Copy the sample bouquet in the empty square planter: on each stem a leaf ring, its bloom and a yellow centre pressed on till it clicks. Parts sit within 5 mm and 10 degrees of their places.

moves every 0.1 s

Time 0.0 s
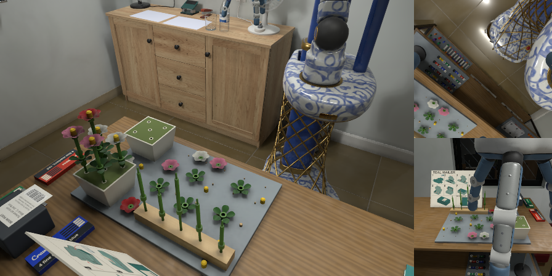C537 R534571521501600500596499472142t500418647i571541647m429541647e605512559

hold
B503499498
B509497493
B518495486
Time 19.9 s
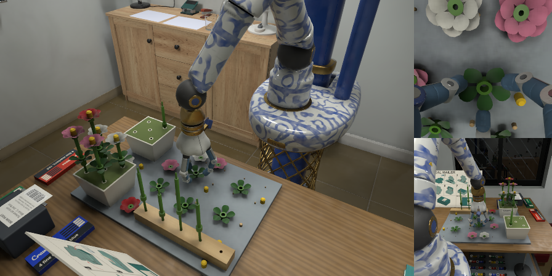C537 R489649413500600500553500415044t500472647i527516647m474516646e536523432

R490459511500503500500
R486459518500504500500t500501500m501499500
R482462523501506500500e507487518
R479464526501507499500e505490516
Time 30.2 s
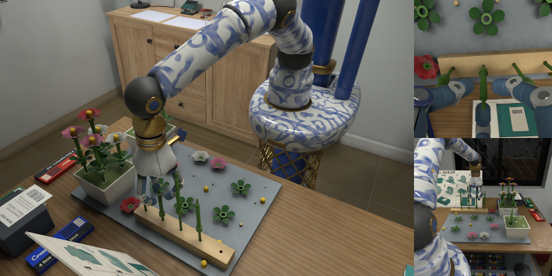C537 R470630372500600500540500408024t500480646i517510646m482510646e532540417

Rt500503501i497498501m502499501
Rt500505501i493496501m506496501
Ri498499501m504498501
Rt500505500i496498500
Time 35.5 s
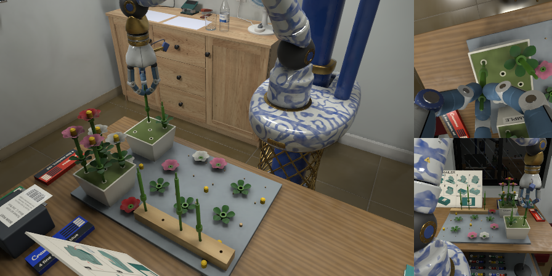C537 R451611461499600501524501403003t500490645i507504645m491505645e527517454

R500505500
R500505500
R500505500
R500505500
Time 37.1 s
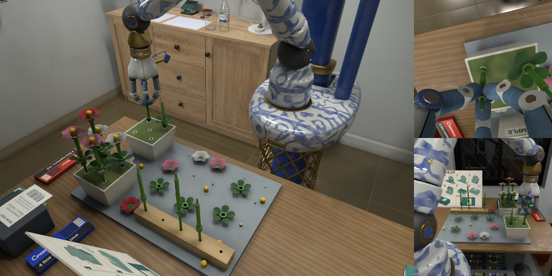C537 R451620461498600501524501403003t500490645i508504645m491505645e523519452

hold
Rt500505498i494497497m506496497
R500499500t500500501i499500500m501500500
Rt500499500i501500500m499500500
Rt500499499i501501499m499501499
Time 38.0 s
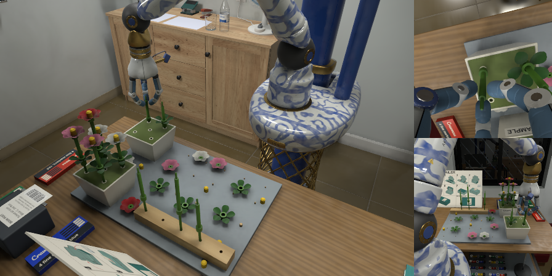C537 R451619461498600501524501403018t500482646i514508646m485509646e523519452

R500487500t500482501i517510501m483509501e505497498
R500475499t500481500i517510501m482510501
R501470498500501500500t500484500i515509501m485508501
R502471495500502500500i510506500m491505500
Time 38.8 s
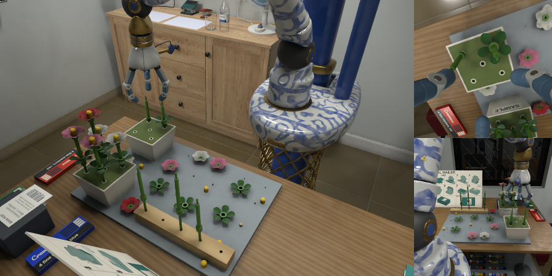C537 R456609448499600501513501401069t500458647i537521647m463521647e532515450

R518519457500510500500
R519519455499510500500
R519519455499511500500e509507478
R519520455499511500500e509509476
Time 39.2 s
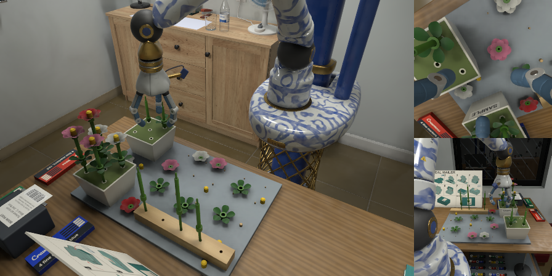C537 R464617428499600501496501400069t500458647i537521647m463521647e536517442

R520520455499511499500
R519519456499511499500
R518519455499511500500
R519519455499511500500
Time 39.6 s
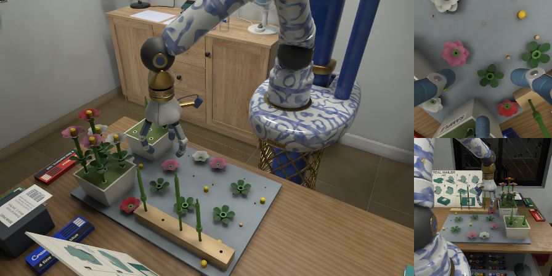C537 R473626408500600501479501402069t500458647i537521647m463521647e539522431

R518518458499510500500
R516516462499509500500
R514515467499508500500e507515480
R512517473499506500500
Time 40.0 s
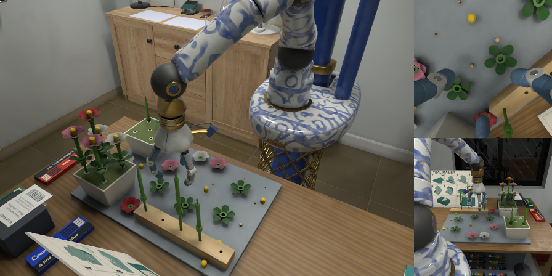C537 R479634392500600500466500406069t500458647i537521647m463521647e543528422

R509521479499505500500
R506524485499504500500
R503525492
R501523498
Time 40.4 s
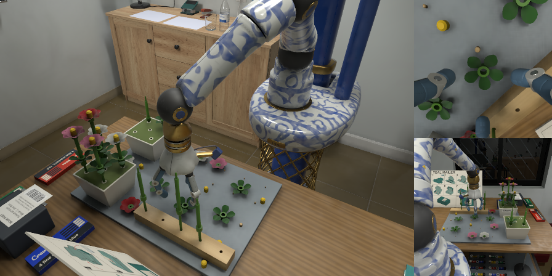C537 R481644386500600500461500408069t500458647i537521647m463521647e542535416

R500513500
R500504501500500500500
hold
hold
R500502500500497500500t500503500i497499500m503499500
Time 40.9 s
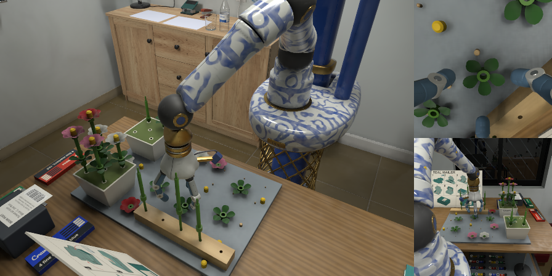C537 R482647386500600500461500408069t500458647i537521647m463521647e541536415

R500505500500495500500t500505500i495497500m504498500
R499511499500494500500t500505500m504498500
R500515499500494500500t500505500i495497500m504498500
R500515500t500506500i495497500m504498500
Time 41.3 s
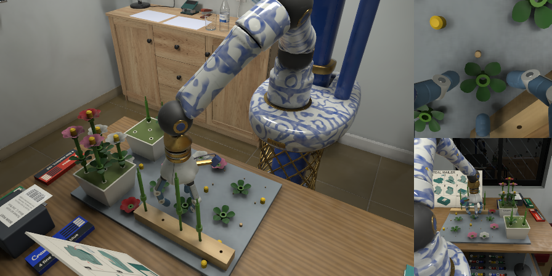C537 R481651386500600500469500405059t500463647i532519647m467519647e539539414

R500512500t500506500i495497500m504498500
R500506500t500506500i495497500m504497500
Rt500506500i495497500m504497500
R500500501t500506500i495497500m504498500
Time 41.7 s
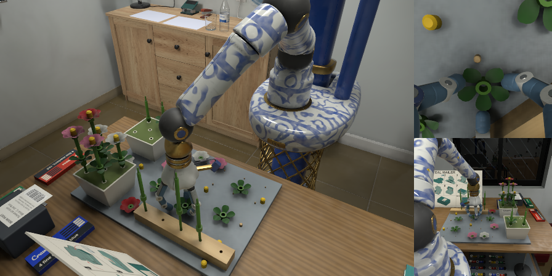C537 R481654386500600500470500405046t500470647i527516647m472516647e538540413

Rt500506500i495497500m504498500
Rt500502499i497498499m502499500
Rt500503498i495496497m504498498
hold
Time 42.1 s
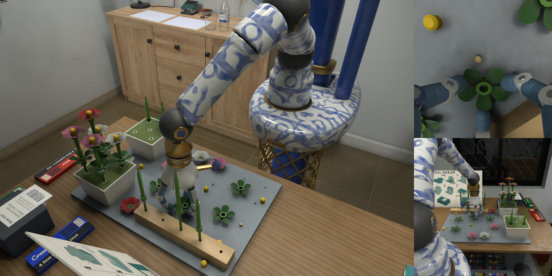C537 R481654386500600500470500405043t500472647i525515647m473515647e538540414

Ri496497498
R500498500m503498499
R499487501i497498499m502499500
R498476505500501500500e507488506
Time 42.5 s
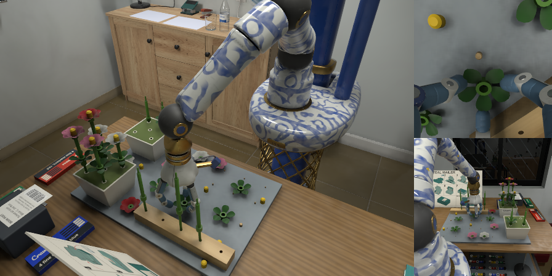C537 R481651387500600500470500405043t500472647i526515646m473516646e539539414

R494471514500503500500t500503500m502499500
R490471522500505500500t500502500
R485472532500508499500
R481473539500510499500
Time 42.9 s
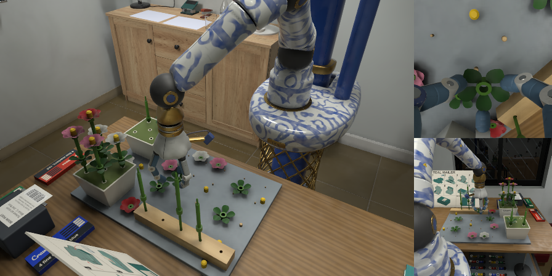C537 R476638398500600499461499408044t500471647i526515646m473516647e540531421

R480474542501511500500i498498499
R480474542501511500500i498498500m502499499
R481474542501511500500e495489516
R480474542501510500500e495491514
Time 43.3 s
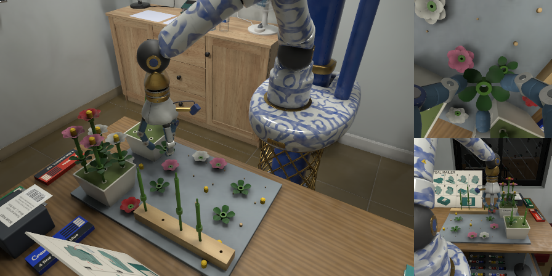C537 R467626417500600500446500416044t500472647i526516647m473516646e537524429

R480473542501510500500e493492515
R480474543501511500500e492493516
R480474543500511500500e491494516
R480473542500511500500
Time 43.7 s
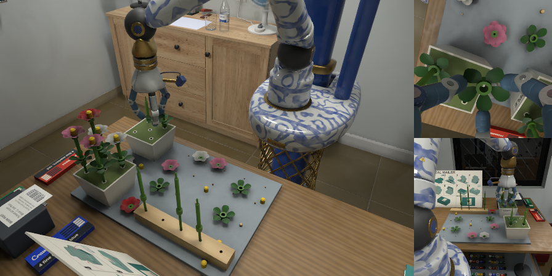C537 R459615436500600499433499426044t500472647i526515647m473516646e534521437

R480473542501511500500
R480474543501511500500
R480475542500511500500
R481475540500510500500
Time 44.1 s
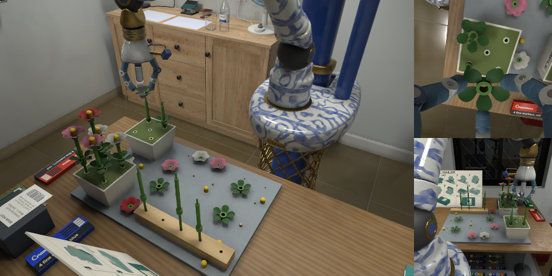C537 R450603455500600499421500438044t500472647i526515647m473516646e529519444

R485480532501508500500
R489486523501506500500
R495493512
R499498504500501500500
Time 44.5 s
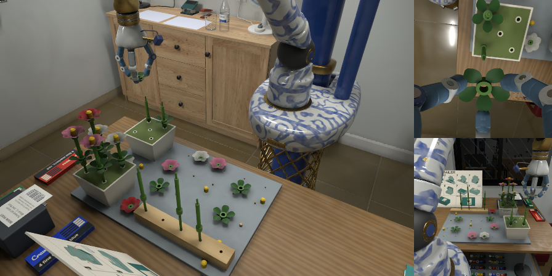C537 R446598463500600500417500444044t500472647i526515647m473516646e525520448

hold
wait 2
Rm501499500
R501504499t500503499i496497499m502497500
R504512497t500504498i495497498m503497499e502502494
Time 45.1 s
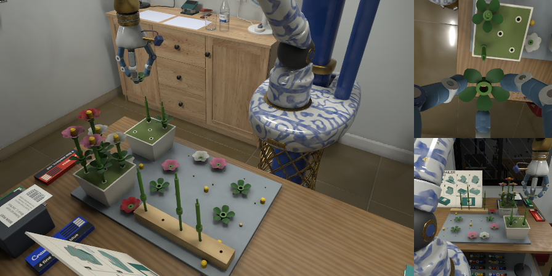C537 R446598463500600500417500444044t500472647i526515647m473515647e525520447

R506518497
R506522497t500504499
R505522498
R502518499
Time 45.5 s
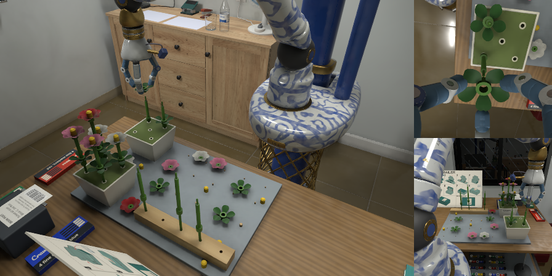C537 R449608462500600500417500444043t500472647i525515647m473515646e525521445

R500515500
R500512500
R501508500
R500504500
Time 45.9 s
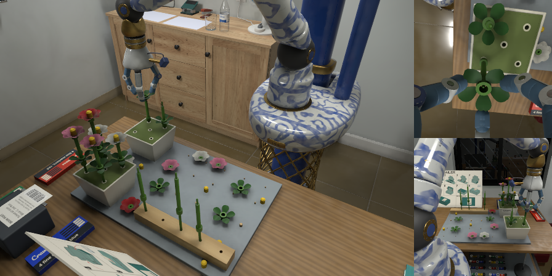C537 R449613462500600500417500445043t500472647i525515647m473515646e523523444

hold
hold
Ri497496499m504499499
hold
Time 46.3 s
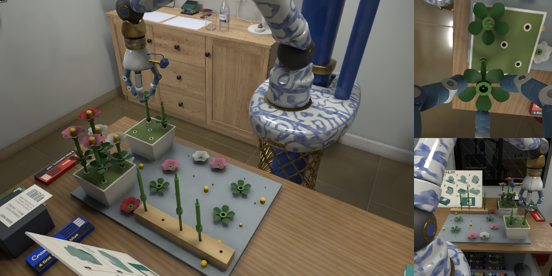C537 R449613462500600500417500444043t500472647i525515647m473515646e523523444

R501501500
R501502500
R500503500
R499503501
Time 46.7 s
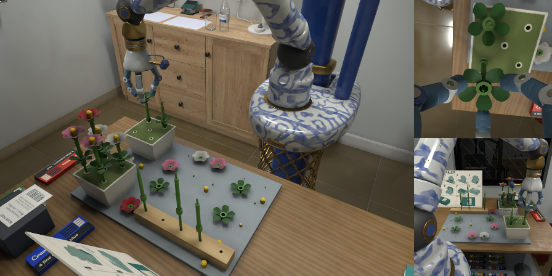C537 R449615462500600500417500444043t500472647i526515647m473516646e523523444

R499503501
hold
R500501500
hold
hold
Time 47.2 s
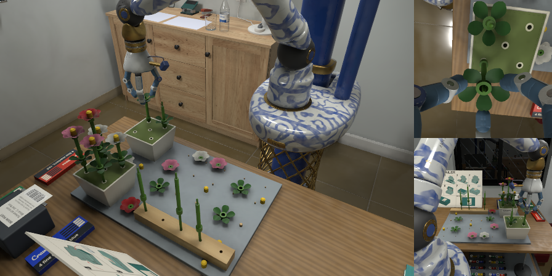C537 R449615462500600500417500444043t500472647i526515647m473516646e522523444

hold
R500510500
R501520500i496498499m502497499
R501525500
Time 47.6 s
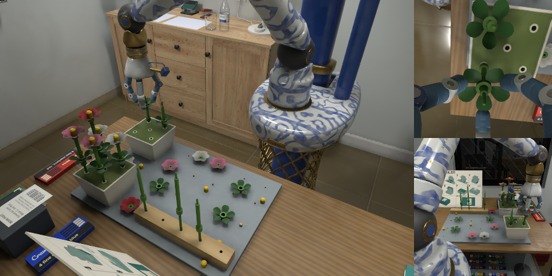C537 R449620462500600500417500445043t500472647i526515647m473515646e521525444

R500526500e491510494
R500521500e493509494
R501515500
R500507500
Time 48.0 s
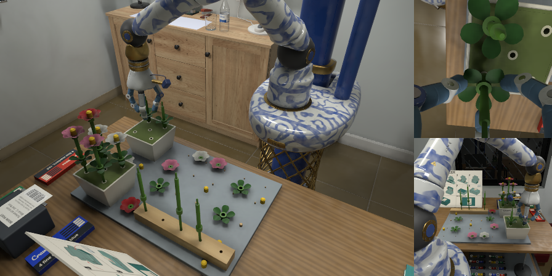C537 R449630462500600500417500445043t500472647i525515647m473515646e518528442

hold
Ri496497499m504499499
hold
Rt500503499i497497499m503499499
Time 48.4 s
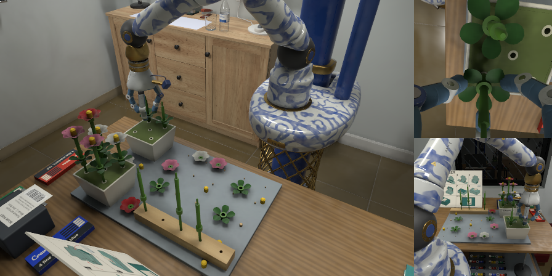C537 R449630462500600500417500445043t500472647i526515647m473516646e518529442

R500500500t500501500i499499500m501499500
Rt500499500i500501500m499500500
R500501500t500498500i501501500m498500500
Rt500498500i502501500m498501500
Rt500497500i503501500m497501500
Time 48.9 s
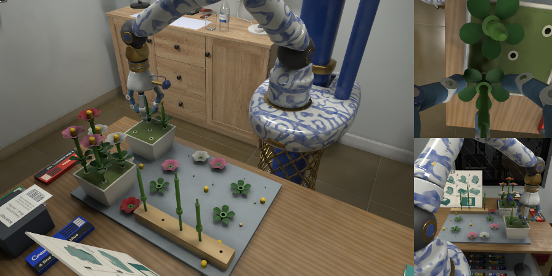C537 R449630462500600500417500445047t500470647i527517647m472516646e518529442

R500498500t500493500i505503500m495503500
R500488500t500489499i509505499m491506500
R501476500t500489499i509505499m491505500
R501464500t500493500m495503500
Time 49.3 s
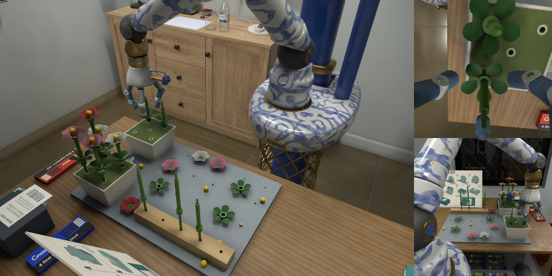C537 R449625462500600500417500445066t500459646i535521647m464521647e520526442

R500457499i503501500
R499461498500498499500
R497469495500496499500
R494481488500491500500e502500498
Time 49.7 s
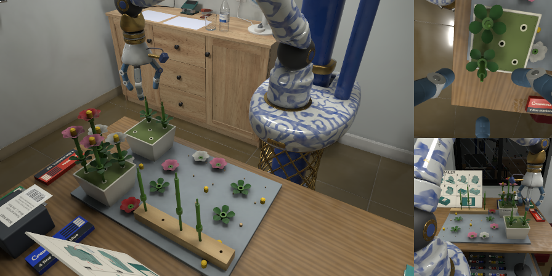C537 R448608461500600500419500442071t500456647i538522647m462521647e525521445

R491491481500486500500
R489500477500484500500
R489505478500483500500
R489508477500483500500
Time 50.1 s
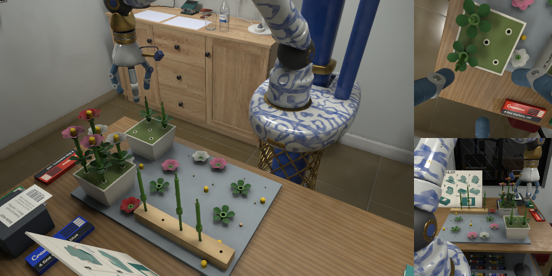C537 R444607452500600500434500425071t500456647i538522647m462521647e522524443

R489508477499483500500
R489509477499483500500
R489512477500483500500
R489518478500483500500
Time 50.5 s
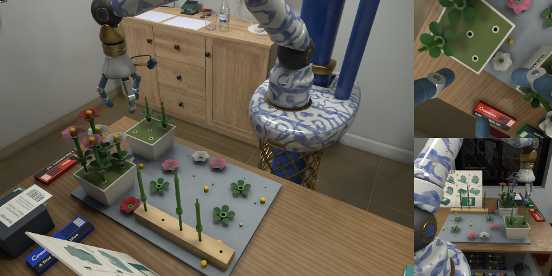C537 R439611441501600501457501410071t500456647i538522647m462521647e517529441

R490523480499485501500
R494530486499490501500
R497535493500495500500e492515491
R499532498
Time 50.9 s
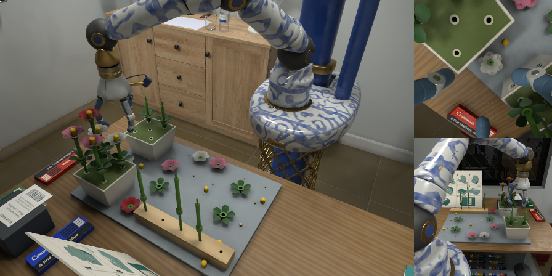C537 R436624435501600501472501404071t500456647i538522647m462521647e513536438

R500524500499500501500
R500512501
hold
R500500500500500500500
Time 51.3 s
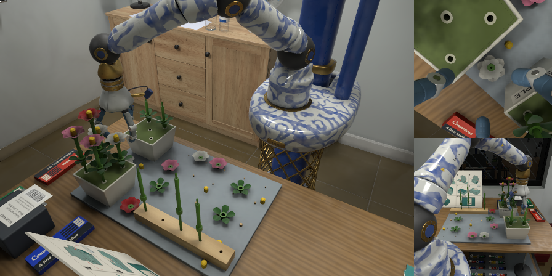C537 R436631435500600500472500404071t500456647i538522647m462521647e511538437

hold
Rt500501500
Rt500511502i496498502m504498502
Rt500533503i489496506m510495506
Rt500553496i480493508m518489508
Rt500563481i479492506m519489506
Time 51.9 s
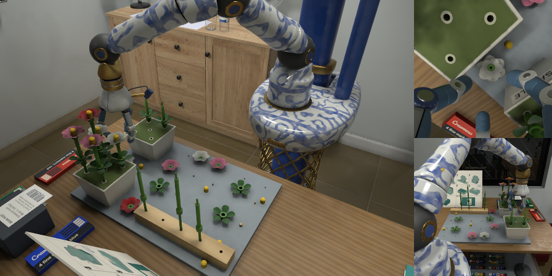C537 R436631435500600500472500404040t500487650i530519653m469518653e511538437

Rt500545481i485494503m514491503
Rt500523487
Rt500508495i495498500m504497500
Rt500504497i496498499m503498500
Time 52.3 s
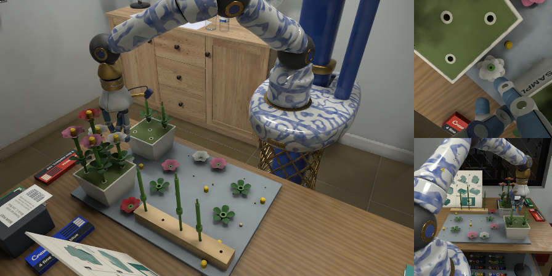C537 R436631435500600500472500404032t500531632i515514656m482509656e511538437

Ri509500500m494505500
Ri509500501m494505500
Ri508501500m494504500
Ri507503500m493504500
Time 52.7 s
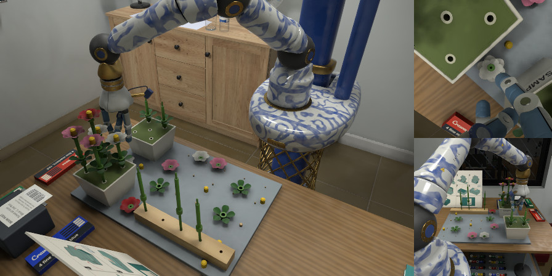C537 R436631435500600500472500404040t500534630i522513656m478513656e511538437

Ri507504500m493504500
Ri507504499m493504499
Ri507504499m493504499
Ri507504499m493504499
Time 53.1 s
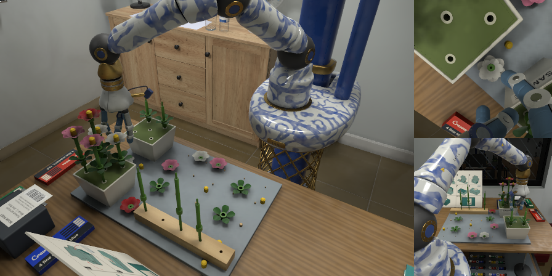C537 R436631435500600500472500404051t500534630i529517655m471517655e511538437

Ri507503499m493504499
Ri507503498m494504498
Ri506504498m494504498
Ri506504498m494504498
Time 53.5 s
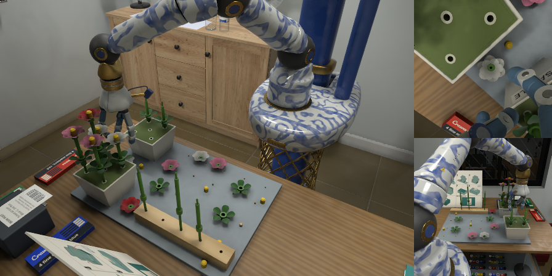C537 R436631435500600500472500404063t500534630i536521653m464521653e511538437

Ri506504498m494503498
R500500500500499500500i506503497m494503497
R500503500500496500500i505503497m495502497
R499508500500492500500i502501498m498501498
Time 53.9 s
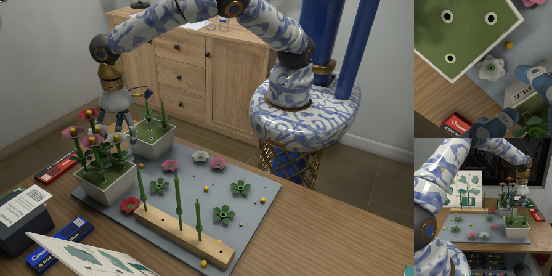C537 R436631435500600500475500403072t500534630i543525650m457525650e511538437

R499519500500489500500i498499498m502499498
R499529500500488500500i496498498m504498498
R499530501500492500500i496498498m504498498
R500524501i496498498m504498498
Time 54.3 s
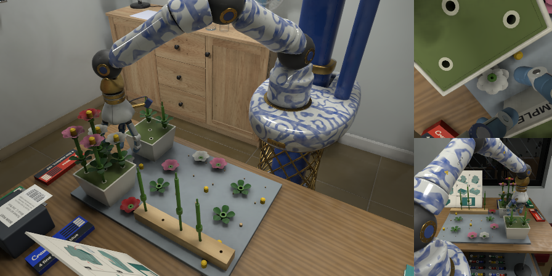C537 R435642435501600500490500401068t500534630i540523648m460523648e507543437

R501513500
Ri499499499
R500500500
hold
R500501500
